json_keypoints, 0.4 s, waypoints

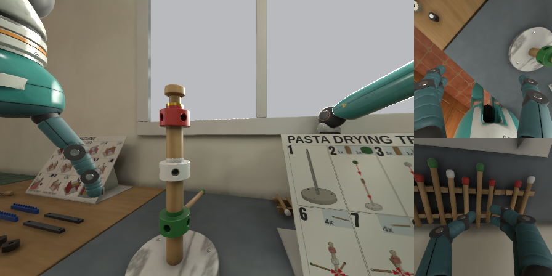R 386 -616 92, 8 8 -99, 63 77 11, 24, tips 0 -21 146, 12 20 147, -12 20 147. L 418 63 192, 0 0 -100, 0 -100 0, 126, tips 0 75 145, 12 -74 147, -12 -74 147. Base. Head -31 0. Camera 186 -46 255, 86 -51 0, -51 -86 0
{"right": {"points": [377.4, -625.2, 211.4, 372.8, -633.1, 89.8, 400.2, -599.2, 94.4], "thumb": [0.0, -21.0, 145.8], "index": [11.5, 19.8, 146.6], "middle": [-11.5, 20.1, 147.0]}, "left": {"points": [418.0, 63.7, 312.5, 417.6, -9.7, 192.7, 417.4, 136.4, 192.2], "thumb": [0.0, 75.1, 145.4], "index": [11.5, -74.1, 146.5], "middle": [-11.5, -74.1, 146.5]}, "base": [0.0, 0.0, 0.000], "head": [-0.533, 0.000]}

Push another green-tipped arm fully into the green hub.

{"right": {"points": [376.2, -629.1, 204.3, 369.3, -635.3, 82.7, 400.2, -604.8, 87.2], "index": [11.5, 20.3, 146.5], "middle": [-11.5, 20.2, 147.0]}, "left": {"points": [418.2, 64.0, 312.3, 417.7, -9.4, 192.5, 417.6, 136.7, 192.1]}, "base": [0.0, 0.3, 0.000]}
